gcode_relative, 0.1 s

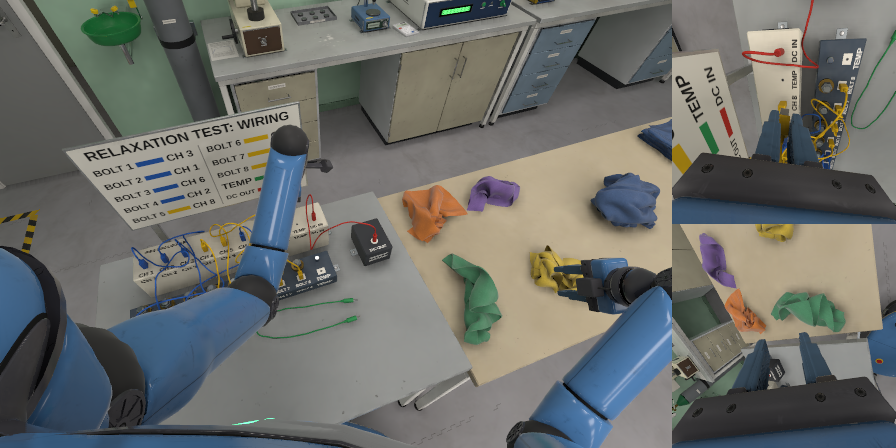R 527 -376 1125, 47 21 -86, -80 -31 -51, 40. L 606 277 1100, 10 17 -98, -92 -36 -15, 15. Base. Head 15 54. Camera 101 18 1755, 57 15 -81, 25 -97 0

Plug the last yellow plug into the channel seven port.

T2 G91 G1 X-5.9 Y19.2 Z-15.4 A3.9 B4.4 C4.0 S0.0
